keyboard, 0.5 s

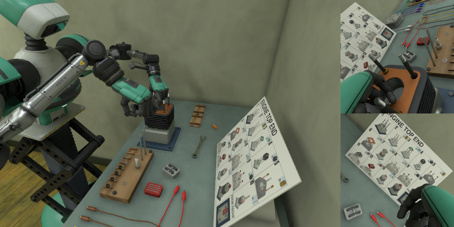R -94 306 511, -1 100 -1, 100 1 -10, 10, tips 18 29 106, 18 65 108, 7 43 74, -10 40 66, -22 39 59. L -78 424 830, -10 99 -11, -49 5 87, 17, tips 17 -24 106, 17 -68 109, 6 -44 67, -10 -42 60, -21 -40 54. Base. Camera 582, -1 49 87, 100 1 0

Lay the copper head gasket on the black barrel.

R> x1 L> r10 z5 thumb 0 6 1 index -1 -9 2
